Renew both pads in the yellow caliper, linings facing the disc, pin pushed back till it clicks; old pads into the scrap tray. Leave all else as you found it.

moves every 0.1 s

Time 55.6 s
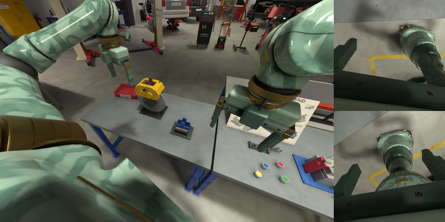C545 R546567292500600501579501439110e598504242 L453564359501600500579499439110e397536321

hold
B500501500
B501505501
B501510502
R499500501 L499500501 B502515502
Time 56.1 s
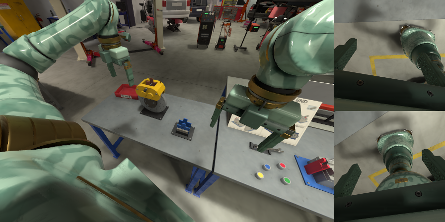C545 R545567292500600501579501439110e598504242 L453563359501600500579499439110e398536321

B502520503
B503525504
B503529504
B504533505
B504537506
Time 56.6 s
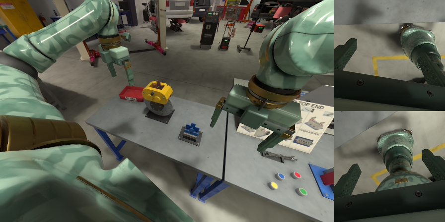C545 R546567292500600501579501439110e598504242 L453563359501600500579499439110e397536322

B505541506
B505545506
B505548507
B505550508
B505551508
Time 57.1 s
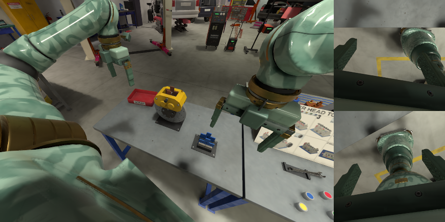C545 R546567292500600501579501439110e598504242 L453564359501600500579499439110e397536322

B506553508
B506555508
B506556509
B506557509
B506556509
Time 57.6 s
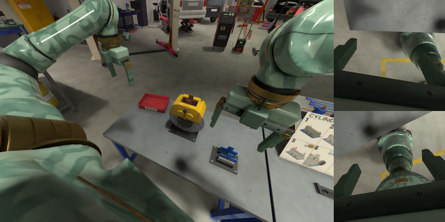C545 R546567292500600501579501439110e601504239 L453564359501600500579499439110e400536320

B506555508
B506554508
B506554508
B506551508
B505549507
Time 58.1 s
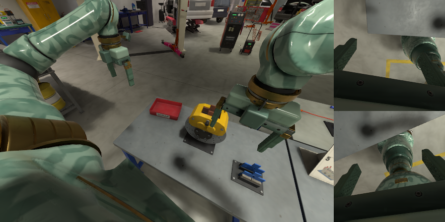C545 R546567292500600501579500439110e600504240 L453564359501600500579499439110e400536320

B505545507
B505542507
B505539506
B504535505
B503531505
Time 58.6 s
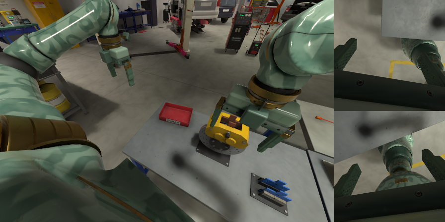C545 R546567292500600500579500439110e599504242 L453564359501600500579499439110e398536321

B503526504
B502521503
B502517502
B501512502
B501507501
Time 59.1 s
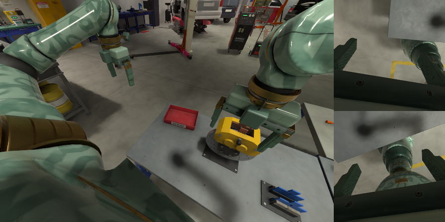C545 R546567292500600500579500439110e598504242 L453564359501600500579499439110e398536321

hold
L501499498
hold
hold
hold
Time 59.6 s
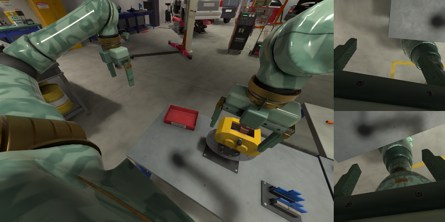C545 R546567292500600501579501439110e598504242 L453564359501600500579499439110e397536321

R505503498 L505501497
R512508496501500499500 L513503494501500499500
R523517493502499499500 L525505489502499499500
R532524491502498498500 L535508484502499498500
R539529489502498498500 L543510480503499498500
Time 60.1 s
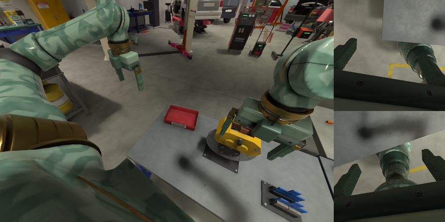C545 R556575289502600503581501441110e605509238 L465567354503600503580500440110e400534324

R542530489503498498500 L546511479503498498500
R544532488503498498500 L547511478503498498500
R544532488503499498500 L548511479503499497500
R543532488503499498500 L548511479503499497500
R544532488503498497500 L548511478503498497500e536484518
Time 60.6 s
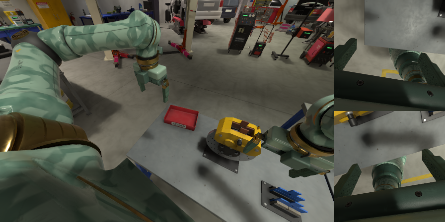C545 R579592283504600509582501443110e619523223 L490572343506599509582501442110e414527333

R544532487502498497500 L548511478503498497500e541484517
R544532487502498497500 L548511479504499497500e544484515
R543532488503498498500 L548511479504499497500e548488514
R543532488503499498500 L548511479503498497500e552490511
R543531488503499497500 L548511479503498497500e553492508
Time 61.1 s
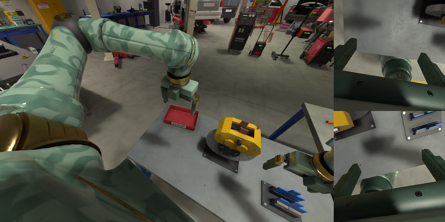C545 R602609277508599514584501446110e626537207 L516579332509598515583501445110e438520341

R543532488503498497500 L548512479503499497500
R543531488503498498500 L549511480504499497500
R543531488503498498500 L549511480504498497500
R543532488503498498500 L549511479504498497500
R542532488503499497500 L548511479503499497500
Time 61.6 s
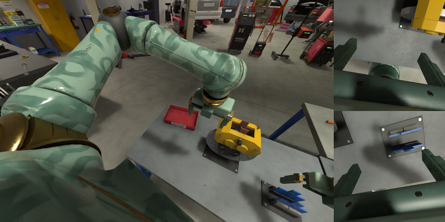C545 R623624272510598519586500449110e627547194 L539584322512597521585501447110e468517340

R536531490503499498500 L548510480503499497500
R529530492503499498500 L548510480504498497500
R518525496 L548511480504498497500
R507517498 L548511480503499497500
R500508500 L543514483503499497500e540516479
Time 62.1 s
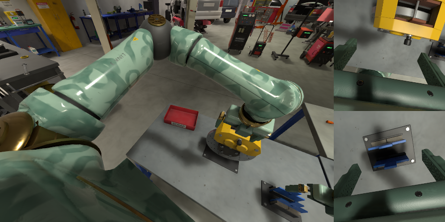C545 R636639269513597522587500450110e626554191 L566591311515595527586501449110e494520330

L535517486503499497500
L521517491
L509514496
L502508500
R499499501
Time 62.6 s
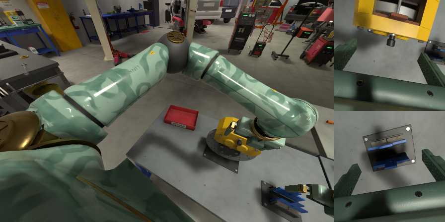C545 R636639269513597522587500450110e626554191 L574597307517594529587500450110e504526325

hold
hold
L501503501500500499460
L502507503500500499460
L505513506501500499460
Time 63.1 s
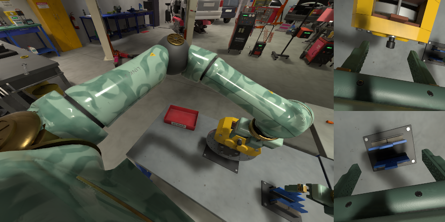C545 R636639269513597522587500450110e626554192 L575599309518594530587499450055e504527325

L507518507501500499466
L506520505
L503518503
L501513501
L500510500
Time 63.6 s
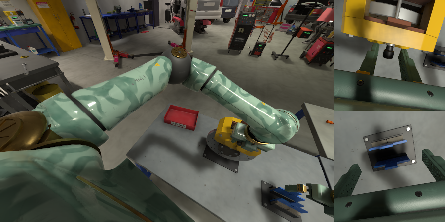C545 R636639269513597522587500450110e626554192 L577609311518594530587499450036e506534325

hold
hold
hold
L499500500500500500464
hold
hold
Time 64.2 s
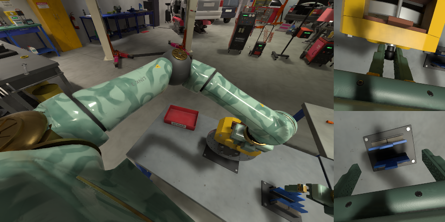C545 R636639269513597522587500450110e626554192 L577610311518594530587500450017e506535325

hold
L498500497
L495500492
L491500485
L486499476
L481499467498500501500
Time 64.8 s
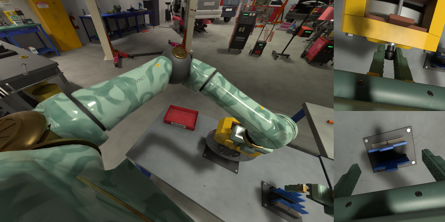C546 R635640268513597522587500450110e625554190 L575610308519593532587499450016e505534323

L478499462
L479500464
L481500468
L483499471
L485499473
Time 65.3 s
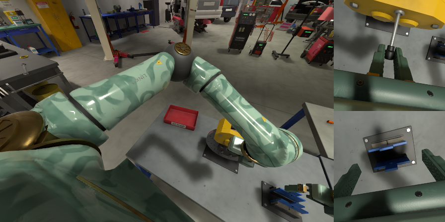C545 R635639268513597522587500450110e625554190 L569610298519593532587499450017e507531322

L487499479
hold
L500501501
hold
hold
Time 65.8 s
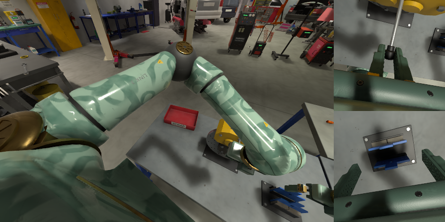C545 R636639269513597522587500450110e626554191 L567610294518594530587499450016e508530322

L499500499501500499500
L500501500502500498500
L500503500504500498500
L500504500505500497500
L500504500505500497500
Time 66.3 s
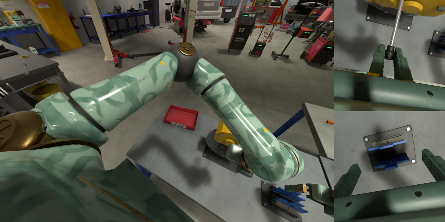C545 R636639269513597522587500450110e626554192 L567611294521591535587499450016e510530321

L500503500503500498527
hold
hold
hold
L499499500
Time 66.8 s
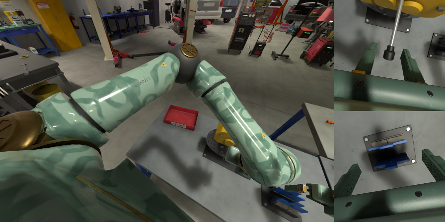C545 R636639269513597522587500450110e626554192 L568612294523590537587499450043e510531320

L499494500
L500487501
L501476502
L503467505499500501500
L508463514497500502500
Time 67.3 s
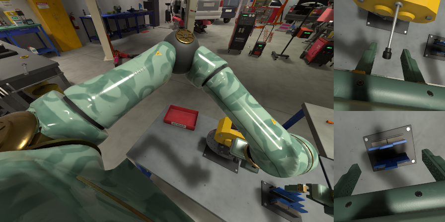C545 R636639269513597522587500450110e626554192 L569601296522591536587499450043e508524321

L514465524495500503500
L519470531494500504500
L521474535493500504500
L520482533493500504500
L517490529494500503500
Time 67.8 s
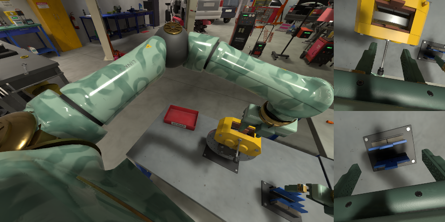C545 R636639269513597522587500450110e626554192 L578588312515596525587499450043e503522325

L510501518497500502500
L504508506
L501507500
hold
hold
hold
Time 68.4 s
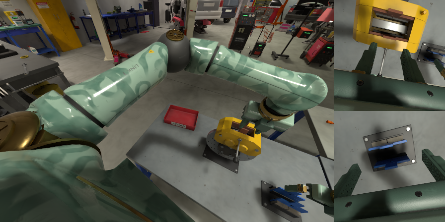C545 R636639269513597522587500450110e626554192 L580590315514596523587499450043e504526325

R501503503500499500460 L500502502
R502506506501499500460 L502506505
R504511511501500500460 L505512509499500500500
R506516514501500500474 L506516512
R506518513 L505519510
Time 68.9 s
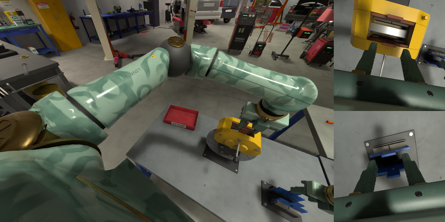C545 R637643272513596523587500450045e626557196 L581594318514596522587499450043e505530325

R504518508 L503518506500501500500
R501514503 L501514501
R500510500 L499510499
R499505499
hold
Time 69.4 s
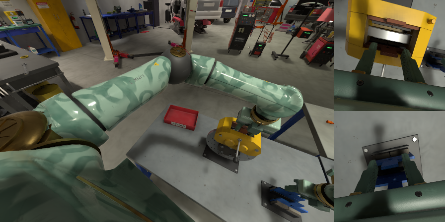C545 R639650275513596524587501451044e624561200 L582601320514596522586499450043e506534325

hold
R500499500501500500460 L500500500500500500460
R500499500501500500460 L500500500500500500460
R500500500500500500473 L500499500500500500461
hold
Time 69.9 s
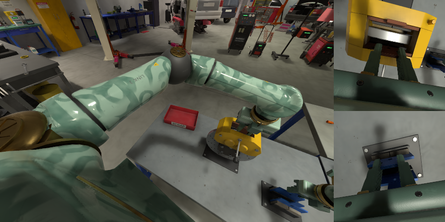C545 R639650275513596524587501451028e625561200 L582601321514596522586499450027e506534325

hold
hold
R499493500 L500493500
R499485500 L499485500
R500471500 L500471499
R499461500e504480490 L500458499
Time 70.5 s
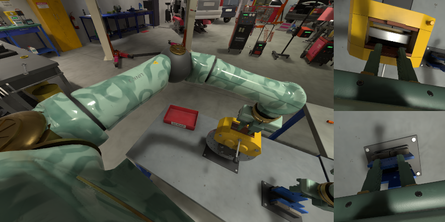C545 R638645275512596523587501451028e625558197 L582598320513597521586500450027e505532324

R499453499e504477490 L499452498
R498450499e504476490 L498451499
R498447500e504476489 L492447503502499499500
R497444500 L483452508503498498500
R497440501 L466468518505498498500
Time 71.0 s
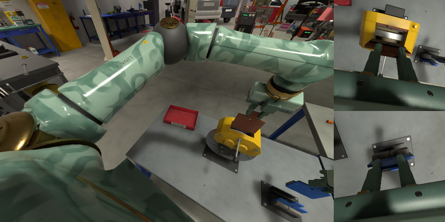C545 R638623275512596523587501451028e626546193 L581577322515596523587499450027e500519325

R496440501 L454492525505498498500
R496441503 L450503531505497499500e454501528
R494441504500500500500 L450506532505497499500e452506526
R488442506 L453509533505497498500e454509522
R480446510 L456514535505497498500e456511518
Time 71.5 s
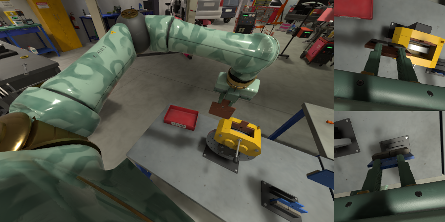C545 R635591276512597523587501451028e627535191 L556575338518592534589500454027e477518338

R470453517 L462520538505497498500e460517515
R462463523 L468524539504497498500e465521512
R458473529500500500500 L475528540504498499500e473524510
R457480533 L480530541504498499500e477526507
R457488535 L482533541504498498500e481525505
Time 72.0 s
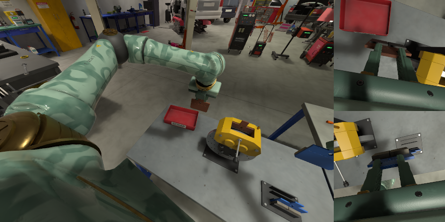C545 R616574289512597522587500451028e624524205 L541589359519589542591500459027e460530344

R458494537 L484533540504498498500e485523503
R458496539 L485533540504498498500e488523502
R458497539 L485533540504498498500e489523501
R458498538 L484535541504498498500e493523501
R459497538 L485533541504498498500e495521500
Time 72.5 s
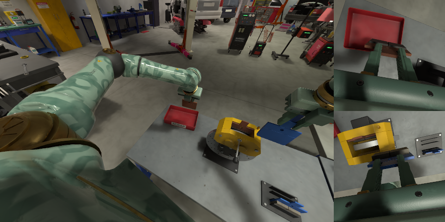C545 R595573309512597522587500451028e615519229 L533607381520585549593500462027e453542345

R462502535 L485533540504498498500e500521500
R468507530501500499500 L486532540504499498500e502520499
R481512518 L486533540504499498500e507521499
R493512506 L486533539505498498500e507519497
R500507499 L488533533504498498500e511520497
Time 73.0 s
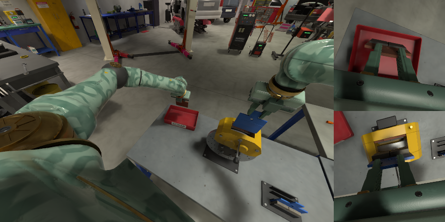C545 R581578322513597523587500450028e605521243 L525626403520581555594500465027e454553344

L491533526503499498500e513521496
R500498499 L495526515502499499500
L498518506
L501507500
hold
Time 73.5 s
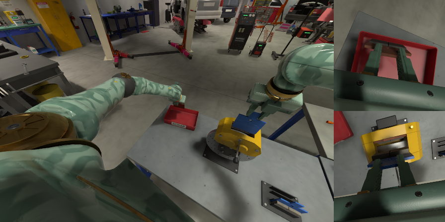C545 R581579322513597522587500451028e605521244 L522639411520579557594500466027e459560342

hold
hold
hold
hold
R499497498
R499497497
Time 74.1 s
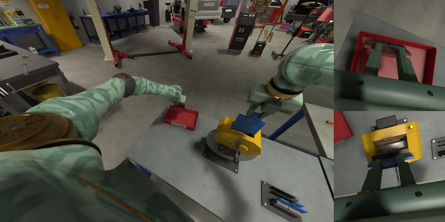C545 R581579322513597522587500451028e605521244 L522639411521579557594500466027e459560342

hold
hold
hold
R499501497501500500500 L500504499501500500507
R499505494 L500511500
R499511494 L500519500
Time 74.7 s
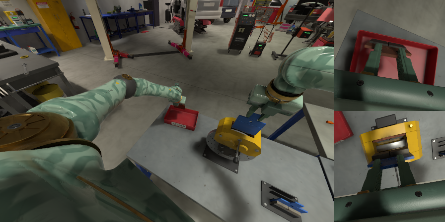C545 R581580320513596523587500451028e606522243 L522641411520579558594500466028e460562342

R499514497 L500523500
R499517498 L500527499
R499517498 L499526498501500499500
R499517498 L496522490
R499517498 L493517481
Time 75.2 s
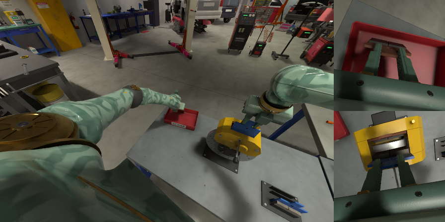C545 R581590320513596523587500451028e607527243 L521654410521578559594500467028e465571338

R498517499 L492519477e488505500
R499518500 L492521479e491507498
R500517499 L493525481e495511495
R500516499 L494524484e499513493
R500512499 L496521488e502512494
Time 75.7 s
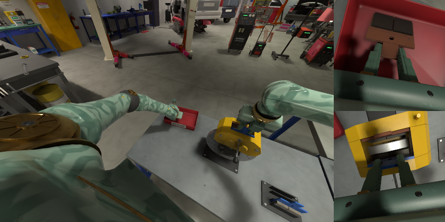C545 R581600320513596523587501451028e608533244 L518666401521578559594500466028e461576336

R499509499 L497514492499500500500e503509495
R499504499 L499514497e507509494
L499502498
hold
R500503499
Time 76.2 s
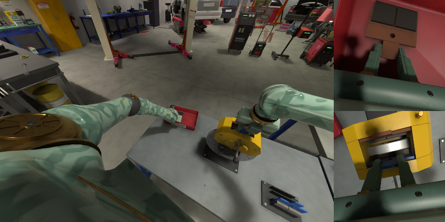C545 R581602320513596524587501450028e608534244 L517670398521579558594500466028e462578335

hold
R500500499500500500500
R500500499500500500516 L501504502501500500516
R500499499 L501504502
hold
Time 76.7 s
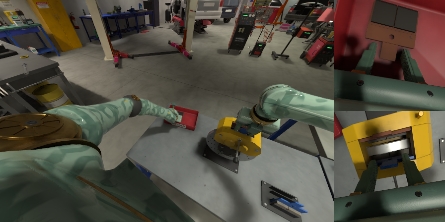C545 R581602320513596524587501450044e608534244 L517671399520579558594500466044e464579334

hold
L499498499
R500494499 L499493499
R500486499 L499484498
R500474499 L499471495
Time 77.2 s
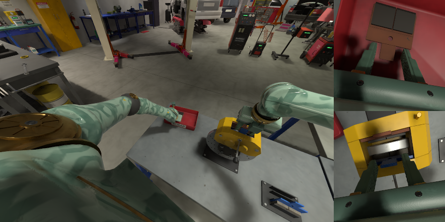C545 R581600320513596524587501450044e608532244 L517669399521579558594500466044e461577336

R502466497 L498460491
R513467488 L502452486499501500500e475469514
R524475477 L507449481498501501500e481468512
R534486469 L513451475497501502500e488472509
R538493465 L518455470496502502500e495476507
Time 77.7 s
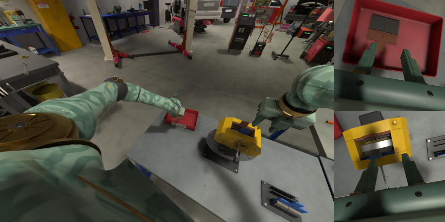C545 R590585312513596524587501450044e614525233 L520644391521580556594500465044e450563342

R539496464 L520458468495503502500e502478506
R539497464 L521459467495502503500
R538501463 L522460467495502503500
R537505463 L523460467495502503500
R534512463 L522460467495503503500
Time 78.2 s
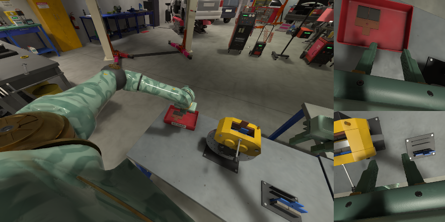C545 R610585293513596524587501451044e624528210 L532623374520585549592501461044e453552345

R531520464 L523460466495503502500
R526529466499500500500 L522460466495502502500
R521535469 L524460466495502503500e524473500
R516541472 L527462466495502503500
R512545475499501500500 L530466466495502503500
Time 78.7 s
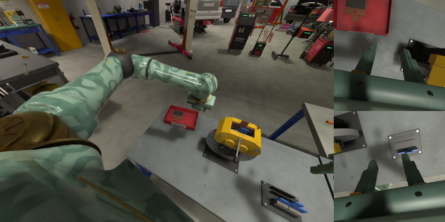C545 R623601276512596524587501451044e627537192 L544602357519590540590500457044e464540345

R510547477 L534470466495503503500
R509546478e499514486 L537474467495503503500
R509546477e498514487 L541479467495503502500
R509545478 L543484468495502502500
R507543481499500500500 L545488470495502502500
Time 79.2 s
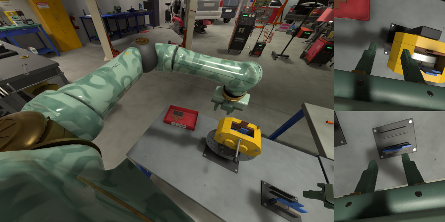C545 R629626265513597523587501450044e627547185 L565590339516594531588500453044e486532338

R506539485 L547491471495503502500
R503528492 L544497473496502502500
R500518497 L538502476496502501500
R499508499 L524508485
L510512494
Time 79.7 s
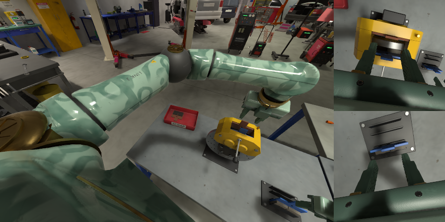C545 R630640261512597522587500450044e626552185 L585589327514596523587500450044e506534325

L501509499
hold
R500499500
L500500500
hold
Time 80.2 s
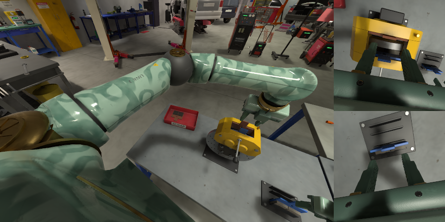C545 R630640261512597522587500450044e626552185 L586592326514596523587499450044e507535324

hold
R500499501
hold
hold
R499500500
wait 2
R501502502
